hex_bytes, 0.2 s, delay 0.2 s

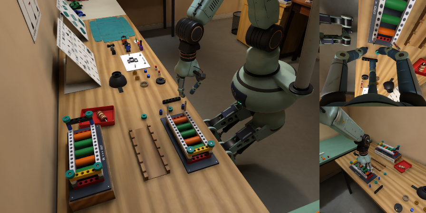R 91 544 756, 0 100 -1, -100 0 -1, 32, tips 0 -24 147, 21 12 147, -21 12 147. Base. Camera 683, -2 64 77, 100 3 0

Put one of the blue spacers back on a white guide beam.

7127F29CA7FE80F7D9C5E800800800800800800800800800800800800
